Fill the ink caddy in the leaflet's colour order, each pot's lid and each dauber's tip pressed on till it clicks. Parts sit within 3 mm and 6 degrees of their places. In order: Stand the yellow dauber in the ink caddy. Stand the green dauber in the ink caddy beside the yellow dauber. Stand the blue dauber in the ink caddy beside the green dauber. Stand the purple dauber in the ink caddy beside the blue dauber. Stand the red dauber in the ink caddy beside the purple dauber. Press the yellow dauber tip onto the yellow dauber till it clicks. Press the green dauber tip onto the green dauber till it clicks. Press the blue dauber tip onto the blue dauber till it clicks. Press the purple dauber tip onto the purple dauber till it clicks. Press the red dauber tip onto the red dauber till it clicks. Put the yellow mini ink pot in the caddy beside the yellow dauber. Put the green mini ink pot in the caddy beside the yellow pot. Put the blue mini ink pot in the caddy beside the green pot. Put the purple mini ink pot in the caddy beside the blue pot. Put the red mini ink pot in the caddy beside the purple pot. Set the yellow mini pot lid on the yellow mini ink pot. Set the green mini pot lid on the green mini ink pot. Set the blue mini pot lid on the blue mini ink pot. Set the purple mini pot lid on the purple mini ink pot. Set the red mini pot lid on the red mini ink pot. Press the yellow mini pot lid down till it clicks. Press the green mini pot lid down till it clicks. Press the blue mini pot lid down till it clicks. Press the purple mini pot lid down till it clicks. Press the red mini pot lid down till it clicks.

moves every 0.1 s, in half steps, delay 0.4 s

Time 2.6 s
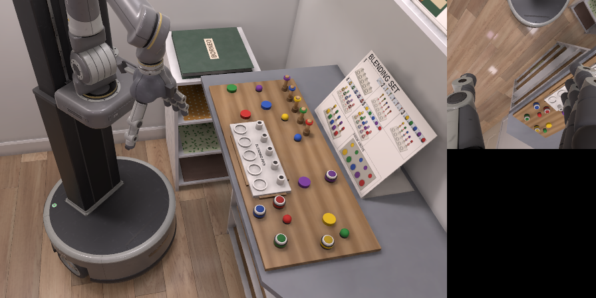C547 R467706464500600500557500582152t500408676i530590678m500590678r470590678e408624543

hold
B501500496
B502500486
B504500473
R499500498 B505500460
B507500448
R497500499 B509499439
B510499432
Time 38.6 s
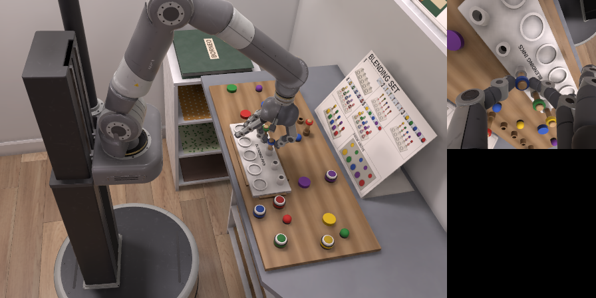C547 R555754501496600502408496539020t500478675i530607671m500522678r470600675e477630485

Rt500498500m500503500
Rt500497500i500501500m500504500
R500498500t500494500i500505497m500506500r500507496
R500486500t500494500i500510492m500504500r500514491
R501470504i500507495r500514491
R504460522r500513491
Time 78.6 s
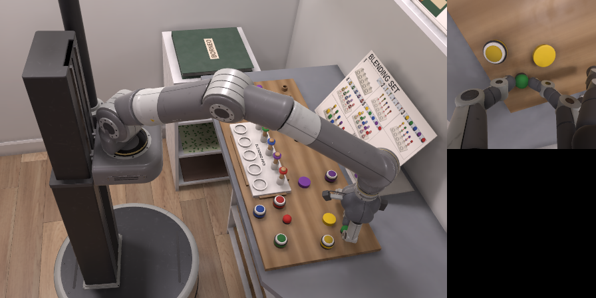C547 R605763429501600504517496598020t500478675i530611668m500521677r470613666e513665449

R450466580501476502500i500497501r500492504
R449470583501474502500
R447472583501474502500i500495502e454460525
R448476585501474502500i500495503r500497501
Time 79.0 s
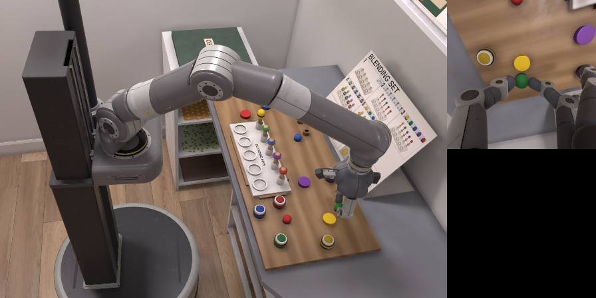C547 R598751441501600504505496600020t500478675i530604672m500521677r470604672e504653454

R448480585501474502500i500494502
R449482587501474502500
R447484588501474502500
R447486583501474502500
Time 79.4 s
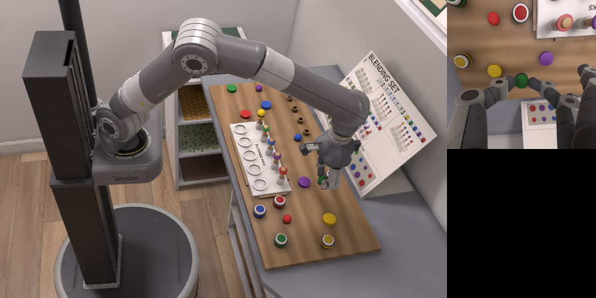C547 R587744460500600504485496599020t500478675i530600674m500521677r470596676e493642461

R447488583501474502500
R447490588500474500500
R447492588500474500500
R446494586501474502500
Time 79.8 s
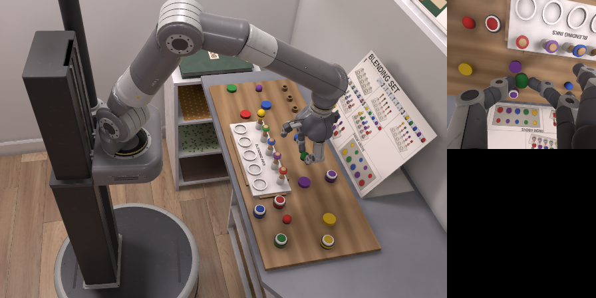C547 R575740479499600504466496594020t500478675i530594676m500521677r470594676e484635468

R451498582503474501500
R454502574501476502500
R462508560501482502500
R474514543501488502500
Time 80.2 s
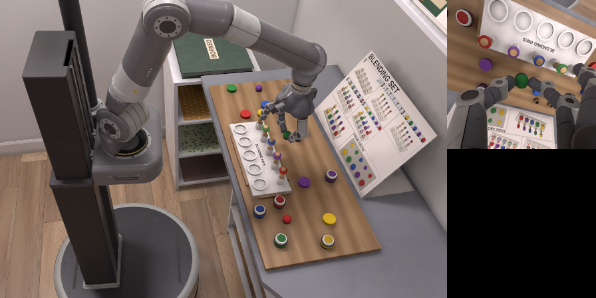C547 R563737498499600503447497585020t500478675i530594676m500521677r470594676e475630475

R487516520
R498512505502498499500
hold
hold
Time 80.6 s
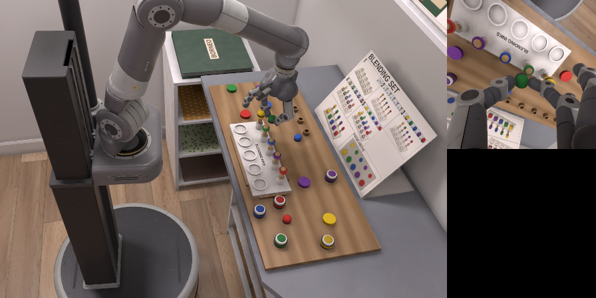C547 R553738514498600502433497574020t500478675i530594676m500521677r470594676e470628480

hold
R499516498
R499530498
R501530497
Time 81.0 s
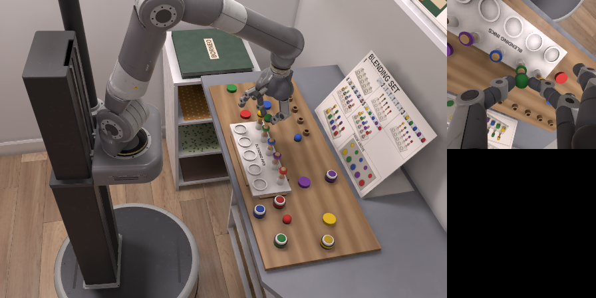C547 R551741517497600503431496572020t500478675i530594676m500521677r470594676e471628480

R502522499
R498518501
R498516501
R500510500
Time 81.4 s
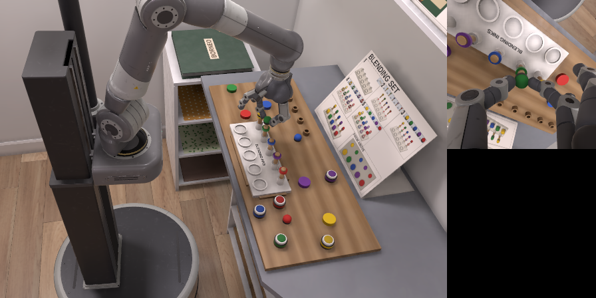C547 R551744516497600503431496573020t500478675i530594676m500521677r470594676e472629480

hold
hold
R499508498t500517494i500505499m500474490r500505498
R499512498t500527488i500505498m500459479
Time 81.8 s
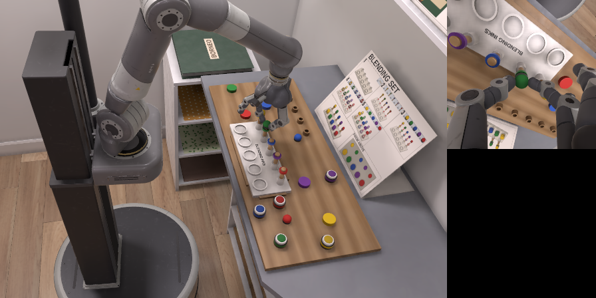C547 R551748516498600503431496573020t500478675i530594676m500521677r470594676e474630479

R500518500t500531484i500502499m500454473r500503499
R500522500i500498501m500453473r500499500
R499526498t500530485r500497501
R499528498i500498501
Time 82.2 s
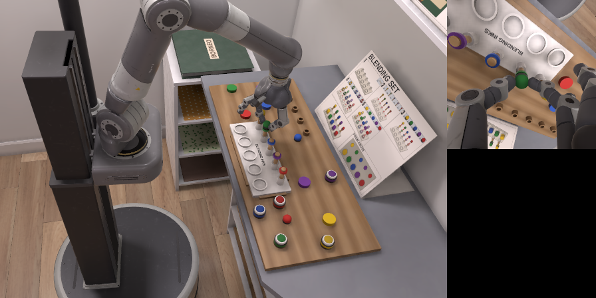C547 R551748516498600503431496573019t500478675i530597675m500521677r470596676e475630479

Ri500498501m500453473
R499524498
hold
hold
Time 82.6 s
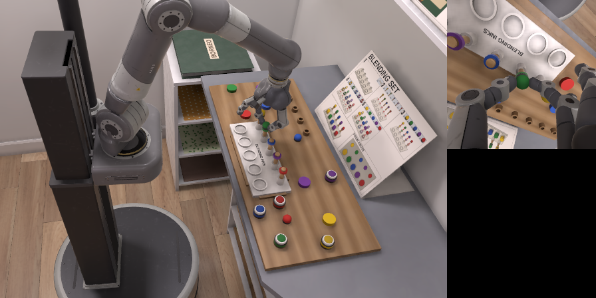C547 R551750516498600503431496572018t500480674i530597675m500522676r470596676e476630479

R499508498t500522490m500463483
R499496498t500508497m500486496
R500496500t500499500m500500501
Rt500499500m500502500
Rt500498500m500503500
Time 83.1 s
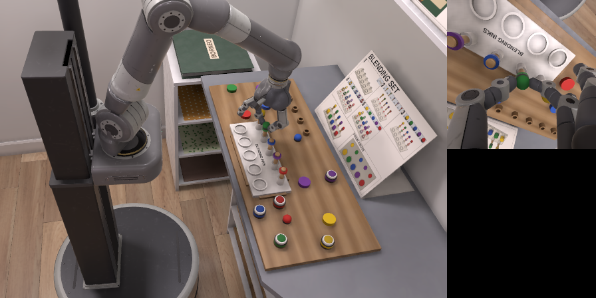C547 R551750516498600504431496572018t500480674i530595676m500522676r470596676e476630479

R502496499t500497499m500503499
R500484500
R503470501t500496500i500504498r500504498
R519460505500502500500t500496501i500516491m500501501r500515492
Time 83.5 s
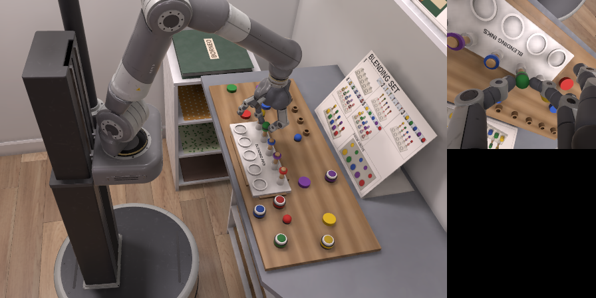C547 R551749516497600503431496573023t500478675i530595676m500524677r470596676e475630479

R545460510t500495501i500520489m500502501r500520488
R573478516500504500500t500496501i500520488r500519488
R590502520t500497501i500515489r500514490
R593526523500504500500t500498501r500510493
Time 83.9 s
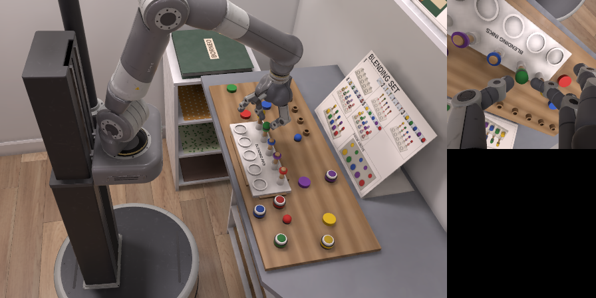C547 R552745517498600503431496573028t500475674i530597675m500526677r470597675e473629480

R588542521500504500500r500507494
R568556518500504500500i500505496
R546560512
R522550506i500505496
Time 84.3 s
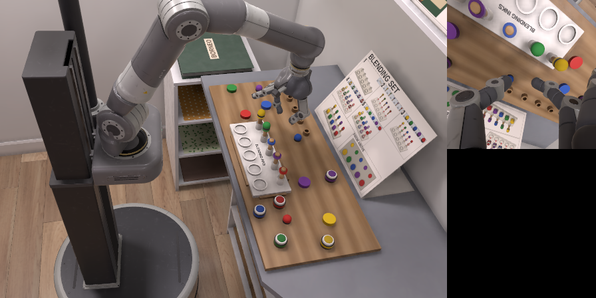C547 R568741520497600503433496574034t500471675i530619662m500528677r470619662e485634479

R507534502m500501501
R499518498
hold
R500500500i500502498
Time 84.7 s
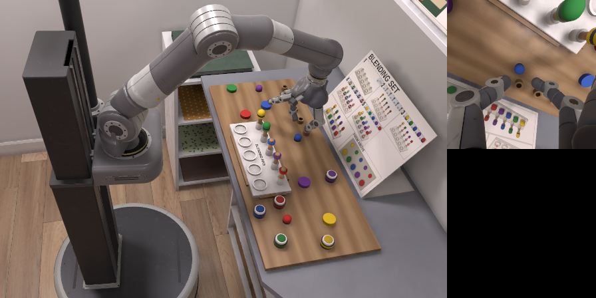C547 R581753524496600503435495576035t500470676i530623659m500528677r470624657e502645480

hold
R500504500e503502492
R500530500
R499554498
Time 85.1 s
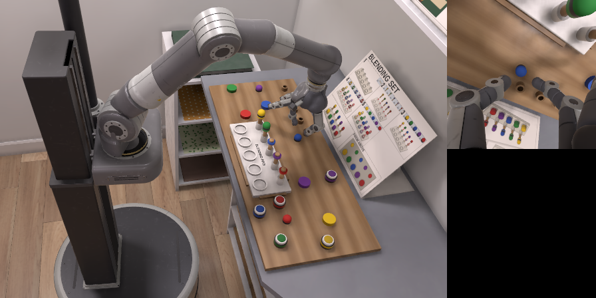C547 R582757524497600503435496576036t500470676i530623659m500529678r470624657e504647480

R498550501i500503497
R497532499
R499514498
hold
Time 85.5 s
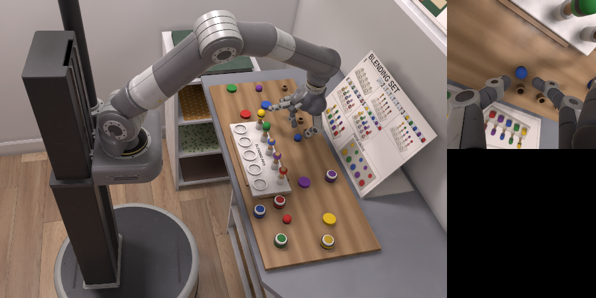C547 R582761524497600503435496576036t500470676i530623659m500529678r470624657e506648479

hold
hold
R500502500t500505500i500502498m500494500
R501504502
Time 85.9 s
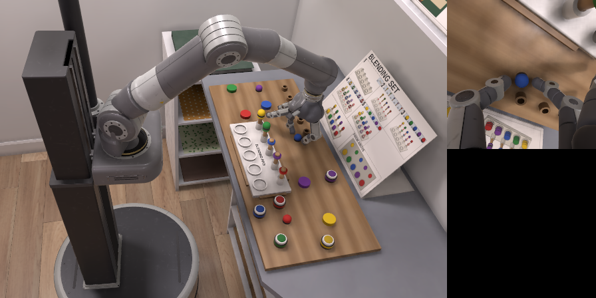C547 R582767524497600503435496576036t500470676i530622659m500529678r470624657e508650479

R501504502m500494500
Rt500505500m500494500
Rt500505500m500494500
Rm500494499
Rt500502499m500495498r500500501
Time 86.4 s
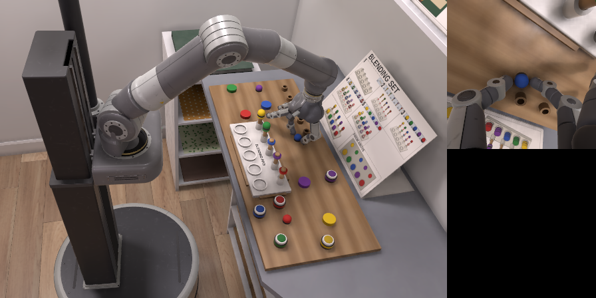C547 R582768524497600503435496576028t500473676i530622660m500524678r470624657e509650479

Rt500505498i500500499m500490496r500496503
Rt500509497i500496504m500485494r500493506
R500498500i500493506r500493506
R500490500t500510497i500493506m500485495r500492506
R500476500i500493505r500492506
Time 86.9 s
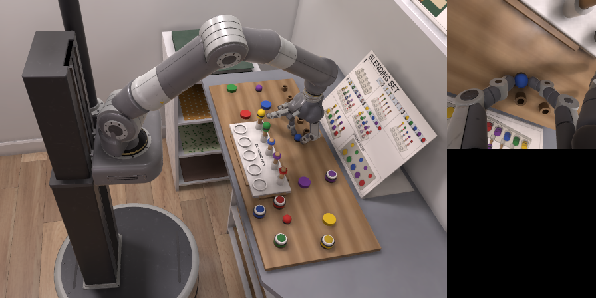C547 R582768524497600503435496576022t500476676i530621660m500521679r470624657e509651479

R499460498i500494504r500492506
R497444497r500492505
R487426490r500492505
R475414480i500502498r500492505
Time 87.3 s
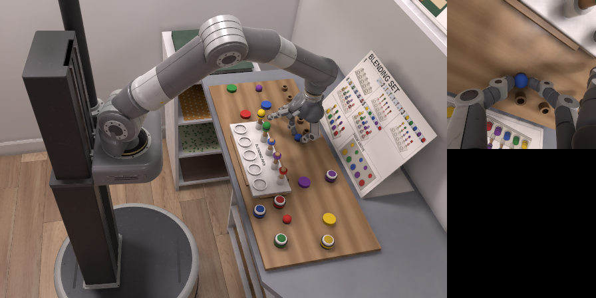C547 R582767524497600503435496576020t500476676i530615665m500520678r470617663e508650479

R460418469500498500500r500492505
R449428458r500492504
R439444449498496501500
R433458445
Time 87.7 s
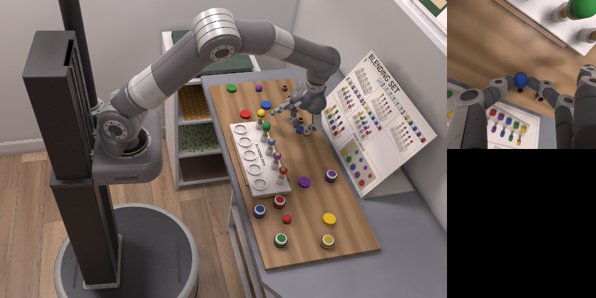C547 R581755523497600503435496576020t500476676i530605672m500520678r470607670e503645478

R432476443501496502500m500486495r500497501
R436492446501496502500
R451512459
R468526474499498503500
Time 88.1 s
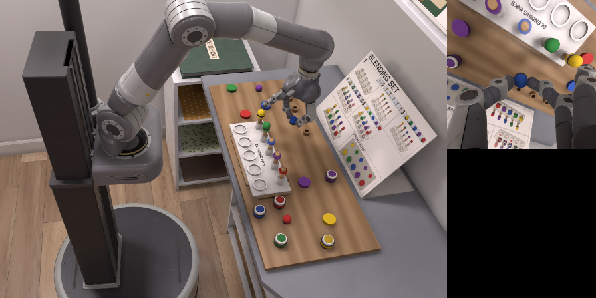C547 R570739514498600503433497575020t500476676i530602674m500520678r470598675e486635476

R487526488
R497514497
R498506501
R500502500
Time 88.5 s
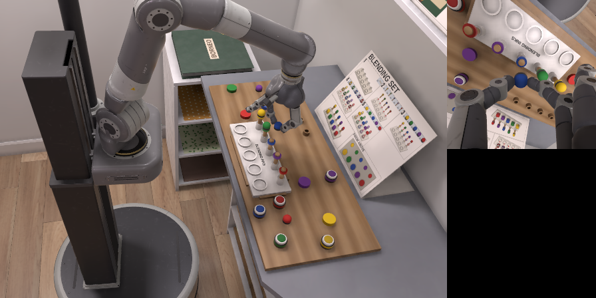C547 R557737503499600503432496573020t500476676i530602674m500520678r470595676e470628477

hold
hold
R498514501
R498528501
